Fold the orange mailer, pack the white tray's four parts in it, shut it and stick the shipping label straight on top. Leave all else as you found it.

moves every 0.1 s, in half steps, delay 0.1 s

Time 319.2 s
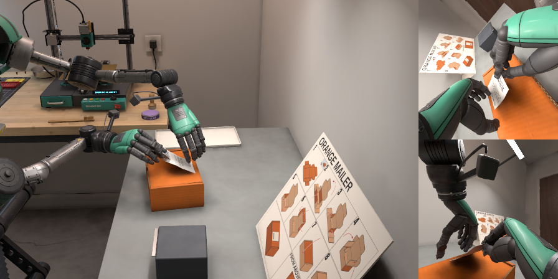C525 R466644548587549492536428441000t516544623i522550626m505548625r488543619l473549610e377636490 L483651560521597515466493594056t515488625i521418625m504418625r487417621l472415609e400610624

Rt506524488m500492496
L500502500
R500502500 L500512500
R500504500 L498524499
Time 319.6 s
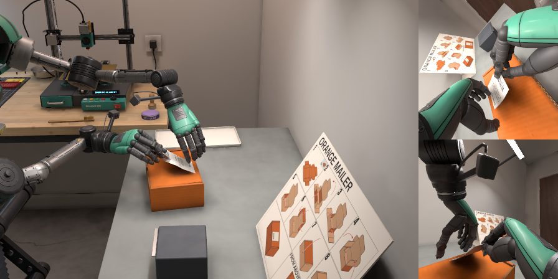C525 R466644547587549492536428441000t516544623i522550626m506547625r488543619l473549610e377636490 L483651560521597515466493594056t515488625i521418625m504418625r487417621l472415609e400610623

R500506500t505518492i496477488m499494496r500501501 L498528499
R497506500 L500524500
R497504500 L499516502
Ri496478489
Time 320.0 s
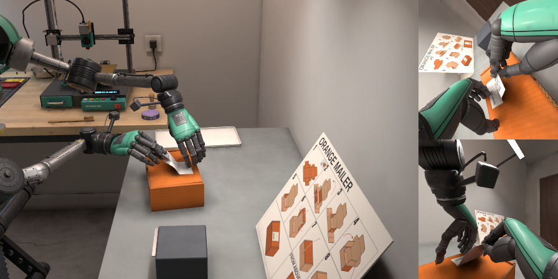C525 R466646547587549492536428441000t516544623i522550626m505547624r488544620l473549610e377636490 L483655559521597514467494594055t515488625i521419625m504418625r487417621l472415609e399612623

Rm499495497
L500512503
Rt504514495i497483492m500496498
Rt502505499i499494498m501499500 L500514503i501498501
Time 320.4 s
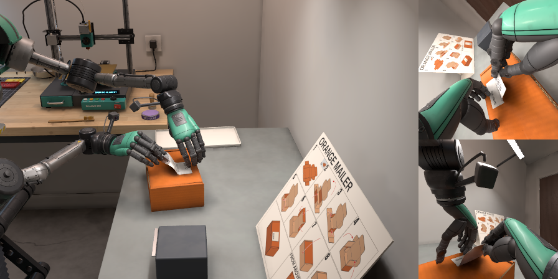C525 R466646547587549492536428441000t515544623i522550626m504547624r488544620l473549610e377636490 L483655559521597513467494594055t515488625i520419625m504418625r487417621l472415609e399612623

Rt501500500i500501500m501501500r500501500 L500518503
Rt501499500m500501500r500502500l500502500
Rt500498499i500501500m500502499r500503500l500503500
Rt500498500i500502501m501503500r500503500l500504500 L499518504i502496501
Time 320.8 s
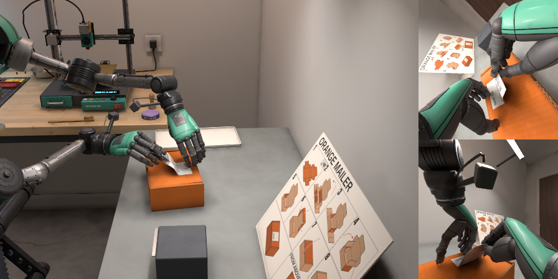C525 R466646547587549492536428441000t515542623i522551626m505548625r488545620l473550610e377636490 L483655559522597513467495594055t515489625i520420625m504418625r487417621l472415609e399612623

Rt500493500i500507500m500509501r500508501l500507500
Rt500485501i500517500m501515501r500513501l500511500 Li502495501
R502500501t499479501i499517497m500521501r499517501l500514500
Rt500480501i499510499m499516500
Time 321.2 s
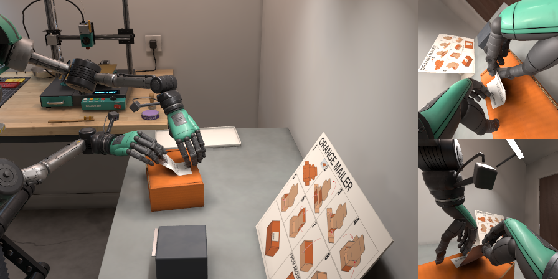C525 R466646547587549492536428441005t516537623i522558626m505556624r488554621l473557610e377636490 L483655559522597513467495594055t515489625i521420626m504418625r487417621l472415609e399612623

Rt500493501i499502500m499504500r500507500l500507500 Li502494500
R496502499t500503500i500498501m499497500r500503500
R487504500t500507500
R482504501t501514498i500496499m500499500
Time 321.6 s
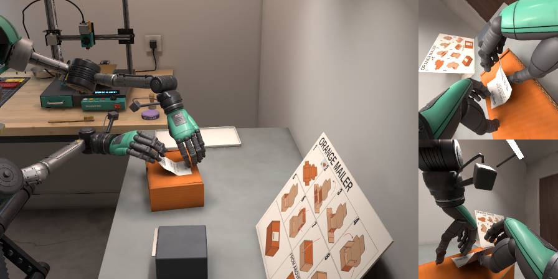C525 R465646548587549492536428441029t515523624i521567625m504567625r488566621l473569610e376636489 L483655559522597513466495594055t515489625i521419625m504418625r487417621l472415609e399612623

R479504501t500502500i500499500m500499500
R468506502t500504499i500497499 Li502494501
R457506499t499497501i500502500e487506484
R469498475
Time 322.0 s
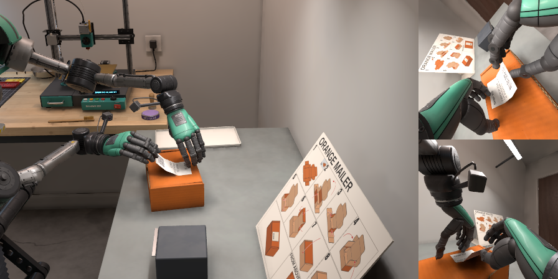C525 R459647548587549493536428441020t515530623i521564625m504566625r488567621l473569610e374638488 L483655559522597513466495594055t515489625i521419625m504418625r487417621l472415609e399612623

R489490450i500502501
R501492457 Li502494500
hold
hold
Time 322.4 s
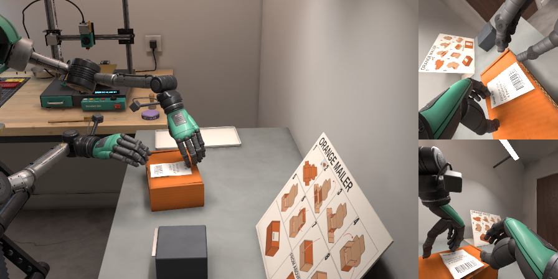C525 R455645541587549492536427441024t515528624i521566625m504566625r488567621l473569610e372637481 L483655559522597513466495594055t515489625i521419626m504418625r487417621l472415609e399612623

hold
Li501493500
Li501493500
R505502497
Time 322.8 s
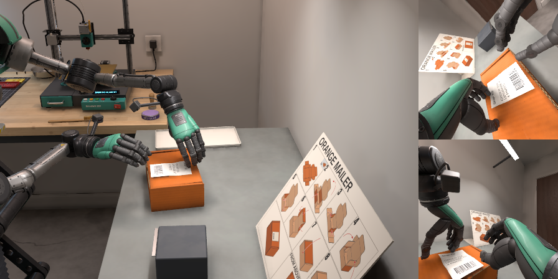C525 R455645541587549492536427441024t515528624i521566626m504566625r488567621l473569610e372637481 L483655559522597513466495594056t515489625i521418625m504418625r487417621l472415609e399612623

R507504498
hold
hold
hold
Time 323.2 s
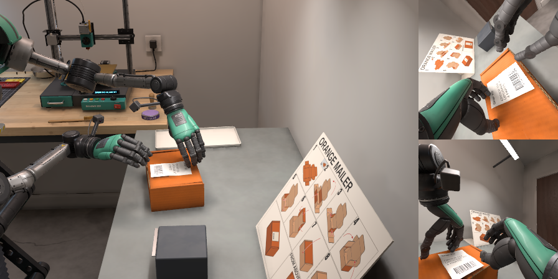C525 R456645541587549492536427441024t515528624i521566626m504566625r488567621l473569610e372637481 L483655559522597513466495594056t515489625i521418625m504418625r487417621l472415609e399612623

R508500471489480517500 Li502493500
R515498443479462532500e488458383
R517494424475452541500e485434358
R517494427475450541500e483420371
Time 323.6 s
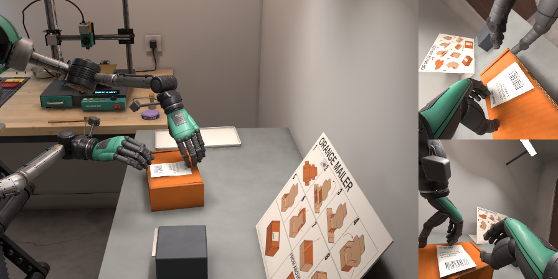C525 R457646534580560501554429455024t515528624i521566626m504566625r488567621l473569610e371634470 L483655559522597513466495594056t515489625i521417625m504418625r487417621l472415609e399612623

R521498435473450543500
R526500449473450543500 Li502492501
R540510478473450543500
R557522509475450541500
